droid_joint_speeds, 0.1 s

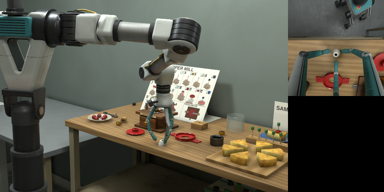R joints 81 96 -115 131 66 -65 7, 309 -466 30, 0 0 -100, 84 54 0, 46, tips 0 -30 199, 25 15 198, -25 15 199. Torso joints 510. Base. Camera -1251 -803 566, 94 25 -21, 26 -96 1

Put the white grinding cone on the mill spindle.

[-0.07, -0.06, -0.05, -0.07, -0.06, 0.10, 0.03, 0.76, 0.000, 0.049, -0.008, -0.056, -0.044, -0.008, 0.066, -0.036, -0.010, 0.000, 0.000, 0.000, 0.00]
